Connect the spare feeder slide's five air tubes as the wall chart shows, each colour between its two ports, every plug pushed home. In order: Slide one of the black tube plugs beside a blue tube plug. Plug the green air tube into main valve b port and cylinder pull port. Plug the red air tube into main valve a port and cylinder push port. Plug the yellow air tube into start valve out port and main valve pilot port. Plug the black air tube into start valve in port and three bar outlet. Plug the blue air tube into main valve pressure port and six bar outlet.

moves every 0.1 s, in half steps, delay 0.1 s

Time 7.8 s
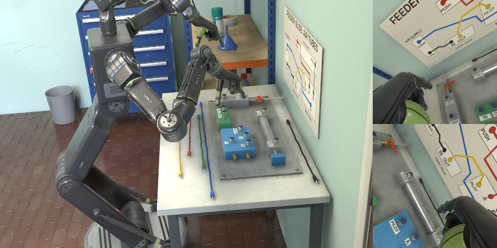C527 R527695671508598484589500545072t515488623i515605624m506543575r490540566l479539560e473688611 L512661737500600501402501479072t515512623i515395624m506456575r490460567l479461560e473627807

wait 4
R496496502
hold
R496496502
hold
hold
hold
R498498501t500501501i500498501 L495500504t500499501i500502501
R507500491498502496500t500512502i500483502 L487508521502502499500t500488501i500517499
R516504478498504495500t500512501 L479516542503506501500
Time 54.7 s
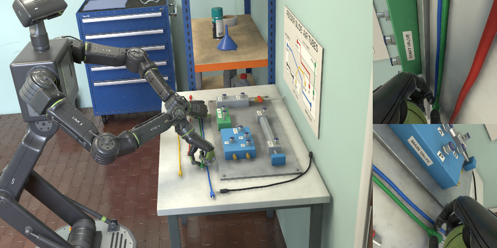C527 R496746634491594467600509497003t517533607i518557608m507545563r490542556l478542551e415700604 L496743739496560580400494499001t518463605i519439605m506455563r490457556l478458551e431677754

R497500503463496501500
R498502501461498500500
R498502501461498500500
R496502502463498501500
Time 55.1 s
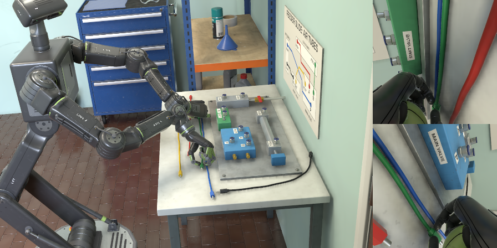C527 R496745634492582443600508497003t517533607i518557608m507545563r490542556l478542551e419699611 L496743739496560580400494499001t518463605i519439605m506455563r490457556l478458551e431677754

R498502501468498501500
R497502499472498501500
R497504497477498501500
R497504497485500500500
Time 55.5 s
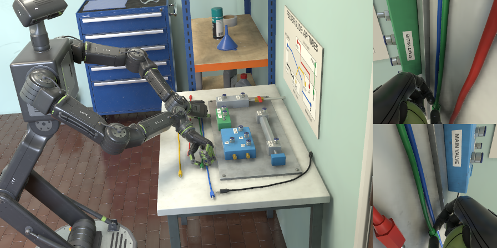C527 R496745634493566425600507497003t517533607i518557608m507545563r490542556l478542551e421699617 L496743739496561579400494499001t518463605i519439605m506455563r490457556l478458551e431677754

R497502497492500501500
hold
hold
hold
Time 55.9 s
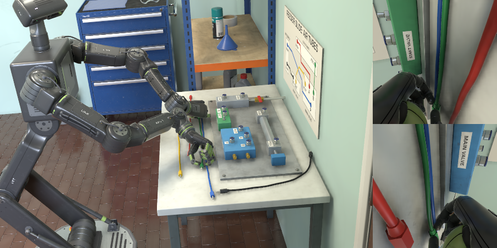C527 R496744634494560420600507497003t517533607i518557608m507545563r490542556l478542551e422699619 L496743739496561579400494499001t518463605i519439605m506455563r490457556l478458551e431677754

Rt502512493i502489494m500500501r500501501 Lt501491496i501507498r500500501l501500501
Rt503518489i504484490 Lt502486492i502513495
R498500495503502501500t503519488i504483489r500501500 L496504506500498500500t502484491i502514494l501500500
R498486496511500500500e501490482 L496492506492494497500r500500499
R497470497522500499500t503520488m500500499e500484465 L496478506484492494500t502483490i503514493
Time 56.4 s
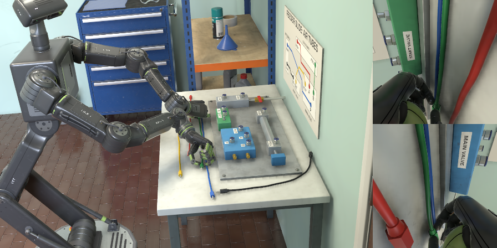C527 R496744634493560421600507497003t517533607i518557608m507545563r490543557l478542551e422699619 L496743739496561579400494499001t518463605i518439606m506455563r490457557l478458552e431677754

R494452501537502499500i504482489 L501462502475490487500i503515492
R489444505549504498500 L503454497465486480500t502486491i503514492m500500499
R486442508555506496500 L506452493458486479500t501490494i500511494l500499499
R483446512555508496500 L509456492454488479500t501492495i497509495
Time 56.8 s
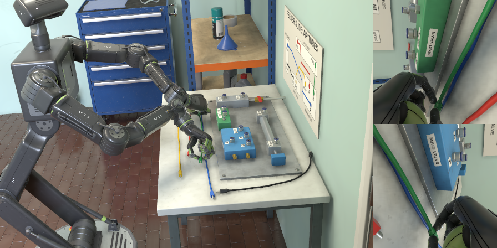C527 R495737635493578438600507498003t518533607i518557608m507545563r490543556l478542551e420697609 L496737739496575566400502492000t518462605i523439608m506455563r490457556l479459551e430673763

R481450517554510494500 L513458490454488479500t502491495i495509495
R477454521553514492500 L514460487452490480500i499510494e486490543
R471458528552520490500 L518462481451496482500t501492497i501507497
R466464532547524488500 L523464477452502486500t499502504i499501504m500501512r500503510l501503509
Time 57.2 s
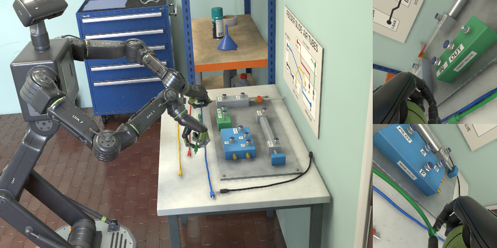C527 R491727640495597475600504493003t518533607i518557608m507545563r490543556l478542551e415698601 L499729735505593536403512481000t518456602i519445604m507455562r490457556l478458550e427670774

R475478522529518492500 L513480485470504491500
L503492497t500500503i500503502
L499498498498500501500t501498499i501503498
Lt502490494i502510494m500500498r500499498l500500499
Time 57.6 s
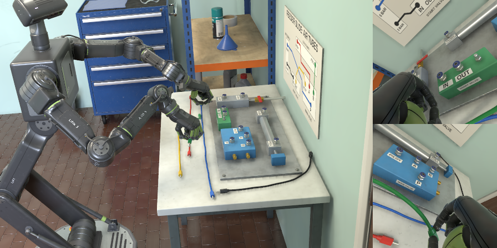C527 R487722645499600499598501481003t518533607i518557608m507545563r490543556l478542551e411702600 L503725731512598514403514479000t517458606i519446609m507457574r490460565l479461559e425670779

Lm500500497r500500497l500500497
Lt501495498i501505498m500500497r500500497l501500497
R490498498501500497500 L496498500t500497499i500503499m500500498
R474504490504498494500 L491502495499504503500t500502500i500498499m499500500r499500500l501500501
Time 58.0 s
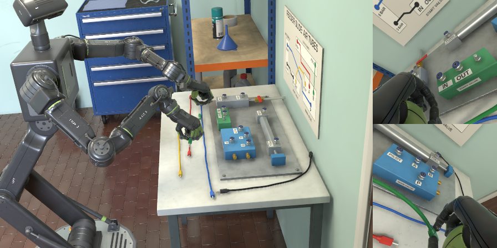C527 R487723645499600498598501481003t518533607i518557608m507545563r490543556l478542551e412701600 L503725730511598514403514479000t518458606i519447608m507456571r490460563l479461557e425670779

R455510482505496491500 L485508491496510506500t500510500i499491499m500500502r500500502l500500502
R443512475507496491500 L480512485495514509500t500514501i499488500m500500502r500500502l500500503
R442514471504496489500 L477518482493516509500m500500502r500500502
R453516466495498493500 L473520477492518512500t500506500i499496500m500500502r500500502
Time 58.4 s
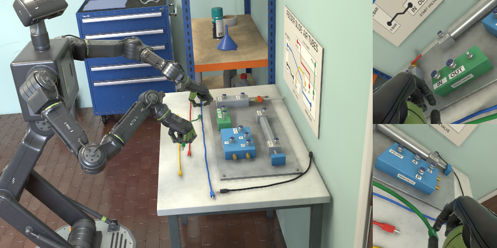C527 R479725642505600502599496483003t518533607i518557608m507545563r490543556l478542551e403705592 L500727728508599511402509485003t517466606i518438608m506456572r490460564l479461558e424671780

R469516463487500499500 L470522476490520513500l500500501
R481516460480502504500 L473522477492520512500
R485516456475502509500 L474522481492518512500
R487514455475502509500 L477516482494516511500
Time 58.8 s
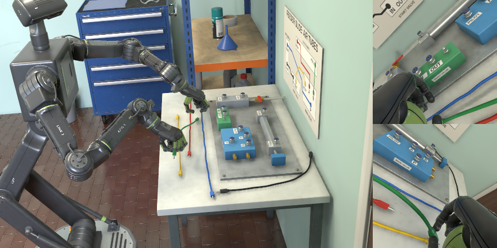C527 R471729634506600494598493484003t518533607i518557608m507545563r490543556l478542551e395705585 L494732723500600505400500499011t517472606i517434608m506456574r490460566l479461560e423673782

R488514457475502507500 L480512485495514509500
R488512464478502505500 L484510488494512507500
R490510472485502505500 L488508492496508506500
R494504487492502501500
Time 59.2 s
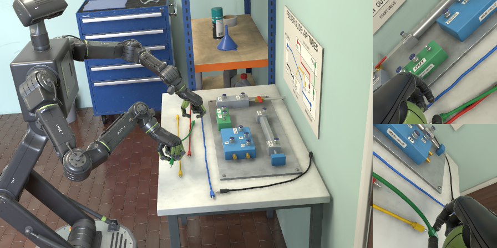C527 R469732624501597476599495484003t518533607i518557608m507545563r490543556l478542551e394703583 L490736719493600502401493510011t517472606i517434608m506456574r490460566l479461560e422674782

L497500499
hold
hold
R519496498500492500500 L497496499
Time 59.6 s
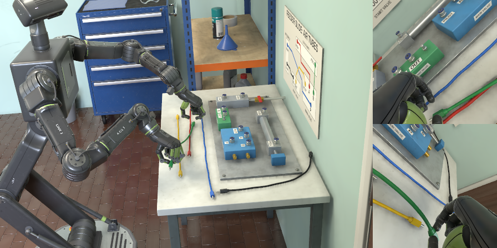C527 R468733622500596473598495483003t518533607i518557608m507545563r490543556l478542551e394702582 L489736719491600501401491512011t517472606i517434608m506456574r490460566l479461560e422675782

R542496497503482501500 L496496495500498500500
R564494496504474500500e521480497 L499496492
R578492494504470498500 L499498492500496500500
R587492495504468498500 L499498492
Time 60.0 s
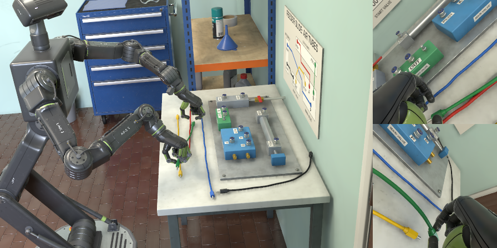C527 R477733621502597474600496495003t518533607i518557608m507545563r490543556l478542551e396700582 L489736718491600501401491511011t517472606i517434608m506456574r490460566l479461560e422675781

R587494499504466498500 L498498490499496498500
R585494500504468498500 L498496490499496498500
R582494497501470497500 L496496491500496500500
R565500478494478496500 L498496490500496500500
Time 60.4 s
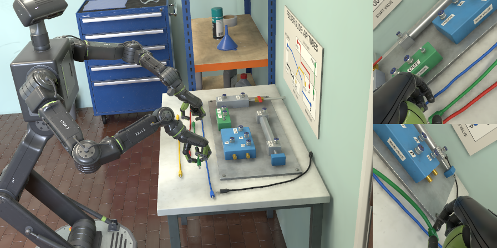C527 R496732620508597477598497518003t518533607i518557608m507545563r490543556l478542551e404696586 L489736715492600501401492508011t517472606i517434608m506456574r490460566l479461560e423675780

R540506461488488497500 L497496488500494500500
R513514449483496496500 L497496488500494500500e509494485
R490518448478504494500 L497496488500496500500
R466524458472512495500 L498496490500496500500
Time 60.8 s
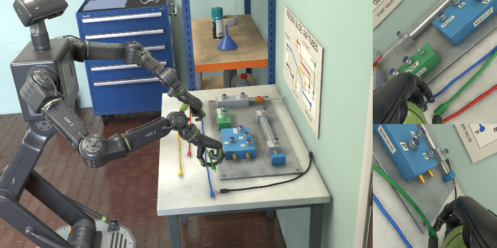C527 R506734612512595470596497529003t518533607i518557608m507545563r490543556l478542551e408694588 L489736713491600500400491504011t517472606i517434608m506456574r490460566l479461560e424675777

R453526477470518496500 L496498491500496500500
R453526488472518497500 L497498493500496500500
R459520492477516497500 L499498492500496500500
R469518494482512499500 L499496492
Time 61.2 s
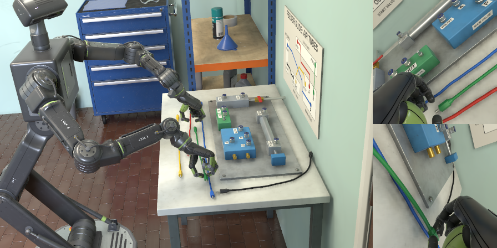C527 R498739605510586451598499519003t518533607i518557608m507545563r490543556l478542551e403697585 L489736710491600500400491501011t517472606i517434608m506456574r490460566l479461560e425675775

R479518496487508499500 L497496493500498500500
R488520499489504500500 L498496495
R495518502491502500500 L498498496499498498500
R497510503496500500500
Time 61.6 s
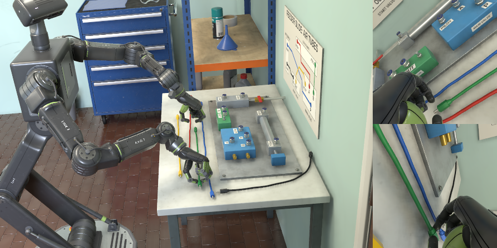C527 R493744603507581441599500513003t518533607i518557608m507545563r490543556l478542551e401700586 L489735708491600500400491499011t517472606i517434608m506456574r490460566l479461560e426675773

hold
L498498501
hold
L498498501
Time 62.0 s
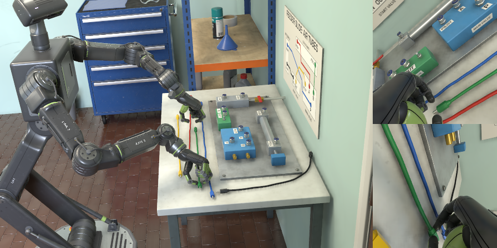C527 R493745604508579440599500513003t518533607i518557608m507545563r490543556l478542551e401701587 L489735708492600500400492498011t517472606i517434608m506456574r490460566l479461560e426675773

hold
hold
hold
Rt501511494i502490494
Rt500501500i500499500
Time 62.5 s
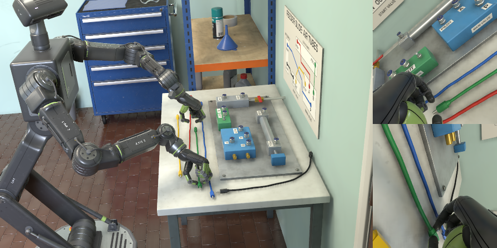C527 R493745604508579440599500513003t518533607i518556608m507545563r490543556l478542551e401701587 L489735708492600500400492498011t517472606i517434608m506456574r490460566l479461560e426675773

Rt500498500i500502500
Rt500496501i499504500
Rt500492501i499509499m500499502r500499502l500499501
Rt500494499m500499506r500498504
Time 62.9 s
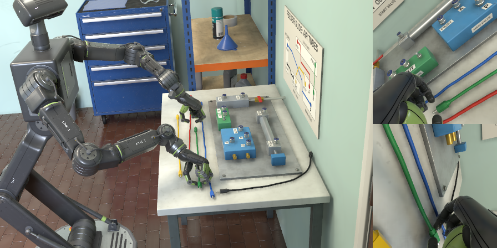C527 R493746604507579440599500513007t517530608i518560608m507545563r490543557l478542551e401701587 L489735708492600500400492498011t517472606i517434608m506456574r490460566l479461560e426675773

Rt500499499m500500507r500500504l501498505
Rt500502499i500501500m500500506r500500504l501499504
Rm500500505r500500503
Rm499499504l500500502
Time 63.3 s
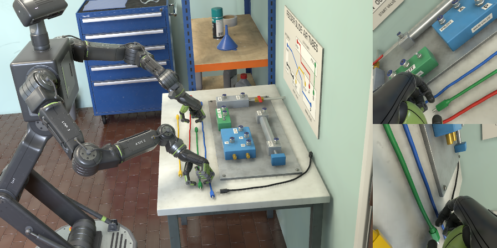C527 R493746604507579440599500513013t517527607i517566608m507544571r490542562l479540556e401701587 L489735708492600500400492498011t517472606i517434608m506456574r490460566l479461560e426675773

Rr500500502
Rl500500502
hold
Rr500499501l500500502
R498492501503500501500
R500484500509502500500r500499501l501500501
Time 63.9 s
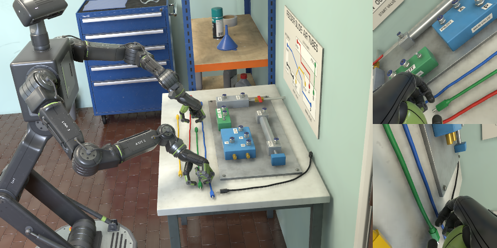C527 R493746604507579440599500513012t517528607i518566608m506543574r490542564l478539558e401701587 L489735708492600500400492498011t517472606i517434608m506456574r490460566l479461560e426675773

R500476500516504502500r500499501
R497470499521506504500
R495472498524506505500e503482486
R493480499528506505500
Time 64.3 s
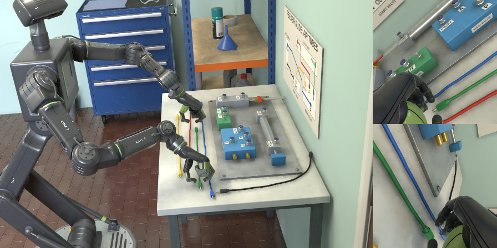C527 R493742604504586448599501510012t517528607i518566608m506543574r490540566l479539559e401699585 L489735708492600500400492498011t517472606i517434608m506456574r490460566l479461560e426675773

R491486500531506506500
R491490500532508508500
R491490500533508505500
R489490500533506505500
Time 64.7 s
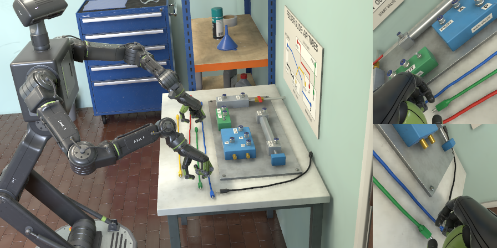C527 R491739604498595468600504505012t517528607i518566608m506543574r490540566l479539559e400696582 L489735708492600500400492498011t517472606i517434608m506456574r490460566l479461560e426675773

R489490500528506505500
R491492500526506504500
R493494499521504504500
R493494499517504504500
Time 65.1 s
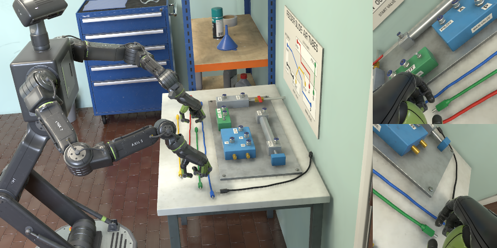C527 R490738604493599491600507502012t517528607i518566608m506543574r490540566l479539559e398696580 L489735708492600500400492498011t517472606i517434608m506456574r490460566l479461560e426675773

R496494500512504503500
hold
hold
R506510504499496498500 L507512501499500503500
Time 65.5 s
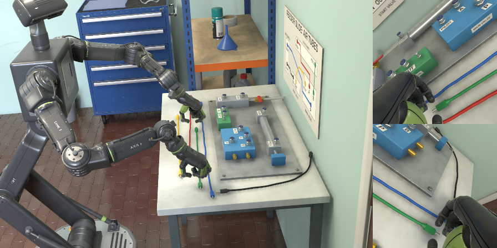C527 R489738604491600500600509500012t517528607i518566608m506543574r490540566l479539559e397695579 L489735708492600500400492498011t517472606i517434608m506456574r490460566l479461560e426675773

R515524504499494498500 L515528500500500504500
R517528504500496500500 L516532497500500504500
R512522501500496500500 L512528497500502504500
R505518502 L506520499
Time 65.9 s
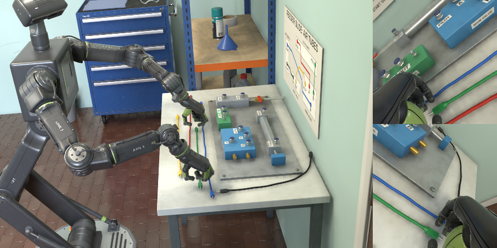C527 R492742604491600500600509503012t517528607i518566608m506543574r490540566l479539559e399697581 L491740708489599500401489498011t517472606i517434608m506456574r490460566l479461560e427678770

R501516502 L501516502
R499514503 L499514503
R496512502 L499514503
R496506502 L496510502
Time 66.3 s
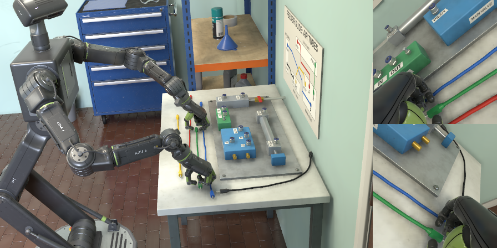C527 R493746604491600500600509504012t517528607i518566608m506543574r490540566l479539559e399698583 L493745707488599500401488499011t517472606i517435607m506456574r490460566l479461560e427680768

Ri500499500
R498504501 Li500499501
Li500499502
Rt500505500i500495501 Lt500495500i500503502
Li500504501
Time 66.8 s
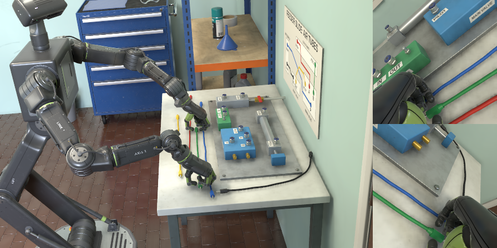C527 R493747604492600500600508504012t517528607i517566607m506543574r490540566l479539559e399698583 L493745707489599500401489499011t517472606i518435607m506456574r490460566l479461560e427680768

Ri501495500 Li500504500
Ri501494499 Lt500498500i501505500
Rt500501500i501494499 Li500499500
Rt500502500i500499499 Lt500498500i500499500
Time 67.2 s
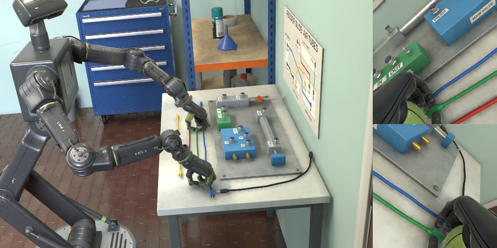C527 R493747604493600500600507504005t517533607i518563609m506543574r490540566l479539559e399698583 L493745707489599500401489499005t517467606i518438608m506456574r490460566l479461560e427680768

Lt500501499i500502499
Rt500503499 Lt501499498i501505499m500500498r500500498l500500498
Lt500498500i500504501m499500500r499500500l500501500
Rt500502500 Lt500497501i500504501m500500501r500500501l500500501
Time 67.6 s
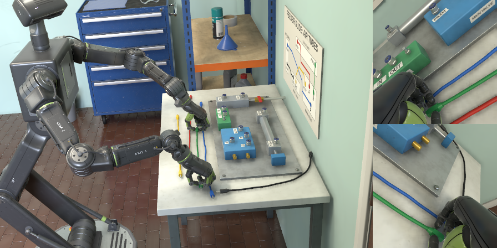C527 R493747604493600500600507504003t517535607i518563608m506543574r490540566l479539559e399698583 L493745707489599500401489499004t518466606i518438607m506456574r490460566l479461559e427680768

Rt500502500 Lt500501501i500499501r500500501l500500501
Rt500498500 L494506501t500499499i500502499m500499500l500500499
Rt500500499i500496499m500501499r500500499l500500499 Lt500498498i500503499m500500497r500500497l500500497
Rt501501498i501496498m501500497r500500497l500500497 Ll501500497
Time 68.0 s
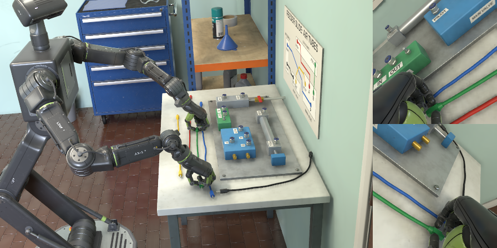C527 R493747604493600500600507504002t517536606i518563608m506543574r490540566l479539559e399698583 L493745707489599500401489499002t518465606i518439607m506456574r490460566l479461560e427680768

Rt501502498i501495498 Lm500500497r500500497
Rt501503498i501495498m500500497r500500497l501500497 Lt500497499i500504499m500500497r500500497l501499497
Rm500500497r500500497 Lt501496498m500500497r500500497
Ri501495498m500500497l501501498 Li501505498m500500497r500500497l500500498
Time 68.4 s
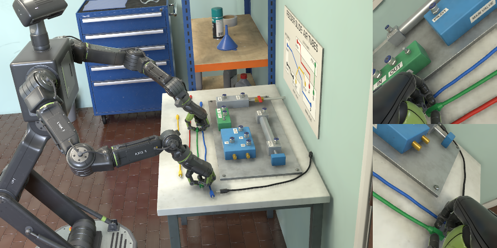C527 R493747604492600500600508504001t518536605i518561607m507543570r490540563l479539556e399698583 L493745707489599500401489499001t518465606i518440607m506456570r490460562l479461556e427680768

Rm500500497r500500497l500500498 Lt501495498m500500497r500500497l500500498
Rm500500497l500500498 Lm500500497l500499498
Rt500504498m500500497r500501497l500500498 Lm500500497r500499498l500499498
Rm500500497l500501498 Lm500500497
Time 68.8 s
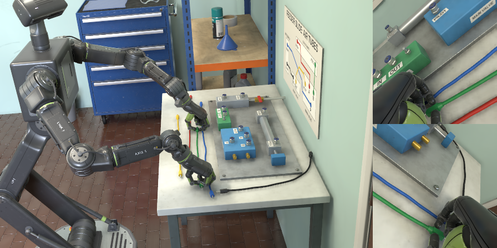C527 R493747604492600500600508504001t518536605i518561607m506543566r490540559l479540554e399698583 L493745707489599500401489499001t518464606i518440607m506456566r490460559l479460553e427680768

R495504502498500501500m500501498 L494504501501500502500m500499498r500499499l500499499
R495502502492500501500r500501499l500501499 L494504501507500501500
R495502502484498503500m500501499l500501499 L493504499516502502500m500499499r499499499l500499499
R495500502475498502500m500501499r500501499 L493502499525504502500
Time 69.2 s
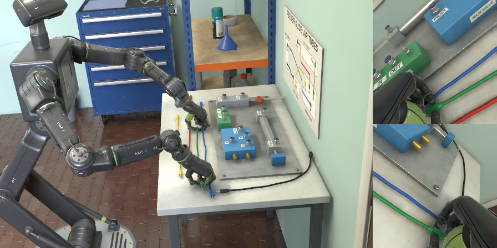C527 R493747604493600497600507504001t518537605i518561607m506544563r490541557l478541552e399698583 L493745708489599502401489499001t518464606i518440607m506455563r490459557l478459552e427680767

R495500502468498501500r499501499 L495502498532504503500e515484454
R495500504464498498500 L495502498536504502500r500499499
R495500504462498499500 L494502501538504501500
R495500502461496500500 L494502501538504501500
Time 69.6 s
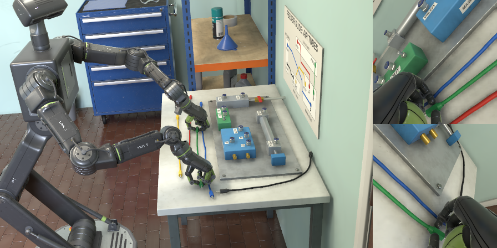C527 R493746604494597476600508504002t518537605i518561607m506545562r490542556l478542551e401698585 L493745708489597523401489499002t518464606i518440607m506455563r490458557l478458551e430677758

R496500502461498500500 L496502500539504500500
R496500502462498499500 L496502502539504500500
R496500502462498499500 L496504502539504498500
R496502500460498498500 L495504502539504498500
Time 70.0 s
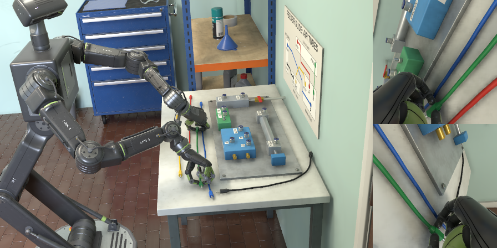C527 R493746604496587451600507504002t518536605i518561607m506545562r490542556l478542551e404699588 L493744708491587549400490499002t518465606i518440607m506455563r490458556l478458551e431676746

R496502500462498497500 L495504504537504499500e491522439
R496502500464500498500 L495504504535502500500
R497502497469500498500 L495504504532502499500e483530446
R496502495474500500500 L496504506526502500500
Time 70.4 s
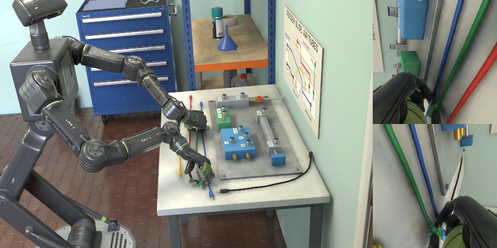C527 R493745603499571430600506505002t518536605i518561607m506545562r490542556l478542551e407701593 L493744708494571570400492499002t518465606i518440606m506455563r490458556l478458551e429679733

R496502495479500503500 L495504509520502502500
R496502495487502501500
L495504509504498500500
hold
